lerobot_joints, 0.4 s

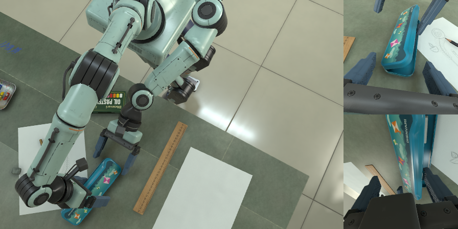R joints 69 34 -24 70 41 78 -9, 80 -658 828, 33 26 -91, -94 13 -31, 88. L joints -46 100 53 65 46 -24 55, 70 -558 794, 1 -86 -50, -100 2 -5, 94. Torso joints 283. Camera 330 -640 1864, -16 27 -95, 87 49 0
{"right_j1.pos": 69.1, "right_j2.pos": 34.1, "right_j3.pos": -23.7, "right_j4.pos": 70.3, "right_j5.pos": 41.4, "right_j6.pos": 78.0, "right_j7.pos": -9.1, "right_grip.pos": 94, "left_j1.pos": -46.1, "left_j2.pos": 100.1, "left_j3.pos": 53.2, "left_j4.pos": 64.9, "left_j5.pos": 46.4, "left_j6.pos": -24.3, "left_j7.pos": 54.9, "left_grip.pos": 100, "t1.pos": 283.4}

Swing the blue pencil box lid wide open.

{"right_j1.pos": 66.8, "right_j2.pos": 33.2, "right_j3.pos": -24.9, "right_j4.pos": 70.9, "right_j5.pos": 39.1, "right_j6.pos": 76.0, "right_j7.pos": -6.6, "right_grip.pos": 94, "left_j1.pos": -44.4, "left_j2.pos": 101.6, "left_j3.pos": 57.1, "left_j4.pos": 71.1, "left_j5.pos": 31.4, "left_j6.pos": -40.9, "left_j7.pos": 67.8, "left_grip.pos": 100, "t1.pos": 283.4}
